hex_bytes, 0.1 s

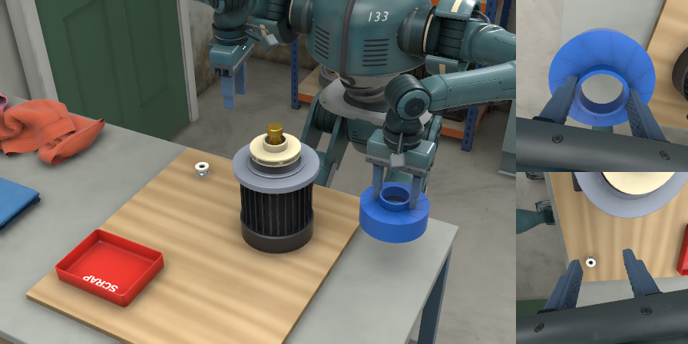R -68 653 1165, 0 100 1, -34 1 -94, 50. L 228 769 977, 0 100 0, -88 -1 48, 58. Base. Camera 936, -2 59 81, 100 3 0

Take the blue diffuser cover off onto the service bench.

8FF8857D37F98088D58B18077F391C8008008008E7800800800
